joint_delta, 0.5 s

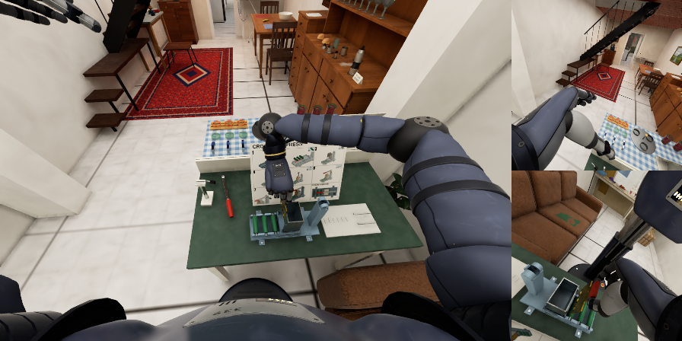R joints 85 22 -98 92 116 -103 -110, 403 -102 1048, 1 -15 -99, -100 -7 0, 18, tips 14 24 124, 15 69 125, 6 45 63, -10 43 56, -22 42 51. L joints 92 60 -34 121 64 -103 102, 496 277 1471, 60 -47 -65, -70 -70 -13, 96, tips 15 12 123, 21 -106 124, 4 -106 125, -13 -107 122, -28 -104 102. Torso joints 821. Base. Head -1 52. Camera 126 -2 1526, 62 -1 -78, -2 -100 0

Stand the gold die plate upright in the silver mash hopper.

R482532504532475530481485t502522494i503479494m500500500r500500500l501499500 L502498499501499498501500 B500500500
